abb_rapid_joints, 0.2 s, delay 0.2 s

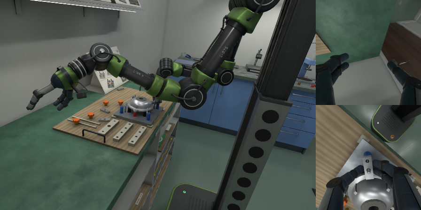R joints -32 -2 104 -38 -91 -106, 439 -76 84, -1 1 -100, -69 72 1, 19, tips 0 -19 145, 12 17 147, -12 18 146. L joints 22 16 97 -43 -61 -105, 636 523 246, 52 27 -81, 4 94 34, 89, tips 0 53 145, 12 -53 146, -12 -53 146. Torso joints 774. Base. Camera 142 983 560, 23 -88 -41, -94 -31 12
T_ROB_R: MoveAbsJ [-31.9,-2.5,103.7,-38.4,-91.2,-105.9], vmax, fine, tool0;
T_ROB_R: g_MoveTo 19.4;
T_ROB_R: Set_thumb [0.0,-18.6,145.2];
T_ROB_R: Set_index [11.5,17.5,146.7];
T_ROB_R: Set_middle [-11.5,18.3,146.4];
T_ROB_L: MoveAbsJ [21.7,15.8,97.2,-43.1,-61.2,-105.4], vmax, fine, tool0;
T_ROB_L: g_MoveTo 89.1;
T_ROB_L: Set_thumb [0.0,53.4,145.2];
T_ROB_L: Set_index [11.5,-52.7,146.2];
T_ROB_L: Set_middle [-11.5,-52.9,146.1];
Set_torso [773.8];
Set_base [0.0,0.0,0.0];

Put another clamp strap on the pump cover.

T_ROB_R: MoveAbsJ [-31.8,-2.4,104.5,-38.4,-91.9,-106.5], vmax, fine, tool0;
T_ROB_R: g_MoveTo 23.9;
T_ROB_R: Set_thumb [0.0,-21.1,145.2];
T_ROB_R: Set_index [11.5,20.2,146.5];
T_ROB_R: Set_middle [-11.5,19.9,146.3];
T_ROB_L: g_MoveTo 88.6;
T_ROB_L: Set_thumb [0.0,53.5,145.5];
T_ROB_L: Set_index [11.5,-52.5,146.3];
T_ROB_L: Set_middle [-11.5,-52.9,146.3];
Set_base [0.2,0.0,0.0];
